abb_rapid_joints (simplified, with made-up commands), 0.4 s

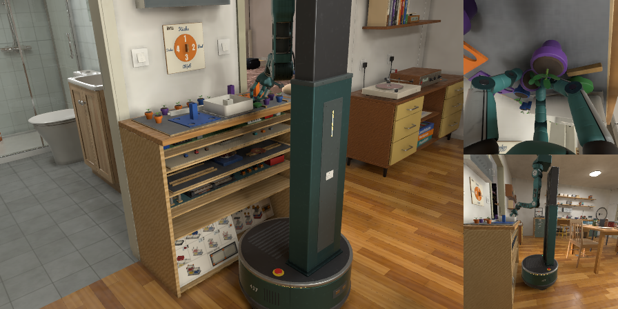R joints 40 -4 102 11 -54 -151, 419 -166 856, 40 30 -87, -50 86 7, 25, tips 0 -43 153, 7 4 150, -9 5 151. Torso joints 769. Base. Camera -976 1150 1307, 72 -59 -37, -65 -76 -4
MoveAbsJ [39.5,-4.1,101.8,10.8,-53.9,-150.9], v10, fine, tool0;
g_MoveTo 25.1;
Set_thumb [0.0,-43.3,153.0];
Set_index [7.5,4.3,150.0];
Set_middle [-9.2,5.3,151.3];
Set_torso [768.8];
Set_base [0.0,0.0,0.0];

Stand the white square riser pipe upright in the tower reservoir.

MoveAbsJ [39.2,-4.3,103.7,10.0,-55.2,-150.3], v20, fine, tool0;
g_MoveTo 10.4;
Set_thumb [0.0,-33.8,151.1];
Set_index [4.7,2.4,148.2];
Set_middle [-4.6,2.0,147.9];
